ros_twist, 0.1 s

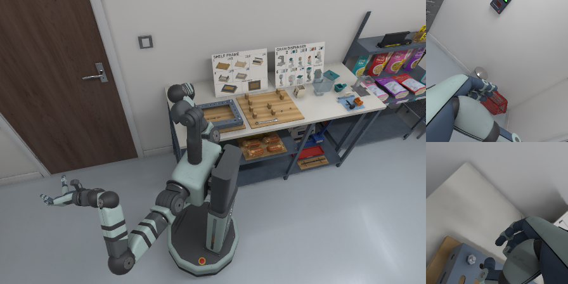R 341 -509 929, -1 0 -100, 36 -93 0, 13, tips 14 22 91, 14 58 92, 5 36 62, -8 34 56. L 462 397 1181, 93 -38 -4, -34 -88 34, 81, tips 13 10 103, 18 -89 104, 3 -89 105, -11 -90 102. Base. Camera -263 628 2081, 22 -60 -77, -92 -39 4

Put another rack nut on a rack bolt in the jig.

right_twist: {linear: {x: 0.005, y: -0.048, z: -0.004}, angular: {x: 0.09, y: -0.01, z: 1.08}}
right_gripper: {position: 0.013}
right_thumb: {thumb_x: 0.000, thumb_y: 0.000, thumb_z: 0.000}
right_index: {index_x: 0.000, index_y: 0.000, index_z: 0.000}
right_middle: {middle_x: 0.000, middle_y: 0.000, middle_z: 0.000}
right_ring: {ring_x: 0.000, ring_y: 0.000, ring_z: 0.000}
left_twist: {linear: {x: 0.002, y: -0.003, z: 0.000}, angular: {x: 0.00, y: 0.00, z: 0.00}}
left_gripper: {position: 0.081}
left_thumb: {thumb_x: 0.000, thumb_y: 0.000, thumb_z: 0.000}
left_index: {index_x: 0.000, index_y: 0.000, index_z: 0.000}
left_middle: {middle_x: 0.000, middle_y: 0.000, middle_z: 0.000}
left_ring: {ring_x: 0.000, ring_y: 0.000, ring_z: 0.000}
cmd_vel: {linear: {x: 0.000, y: 0.000}, angular: {z: 0.00}}
